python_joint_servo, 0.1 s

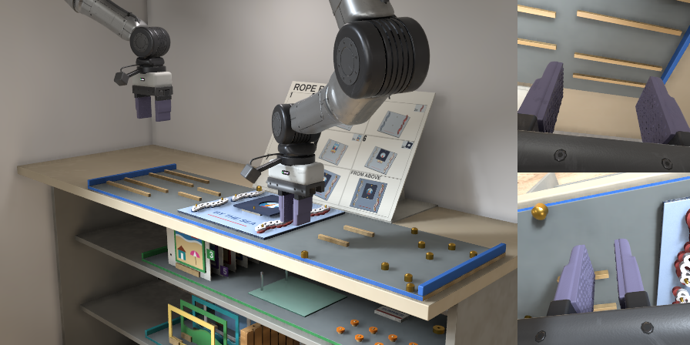R joints -17 41 -58 115 5 -72 64, 98 -187 66, 0 0 -100, -2 100 0, 22. L joints -4 77 -63 135 26 -61 72, 151 339 197, 0 0 -100, -2 100 0, 67. Torso joints 685. Base. Camera -747 -977 415, 67 71 -22, 72 -69 0
right.servo_j([-0.293, 0.707, -1.019, 2.007, 0.084, -1.254, 1.116])
right.gripper.move(0.022)
left.servo_j([-0.066, 1.342, -1.097, 2.352, 0.451, -1.071, 1.250])
left.gripper.move(0.067)
torso.move(0.685)
base.move(0.000, 0.000, 0.000)

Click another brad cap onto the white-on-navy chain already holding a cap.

right.servo_j([-0.375, 0.820, -0.997, 2.026, 0.068, -1.145, 1.145])
left.servo_j([-0.066, 1.342, -1.097, 2.352, 0.450, -1.071, 1.250])
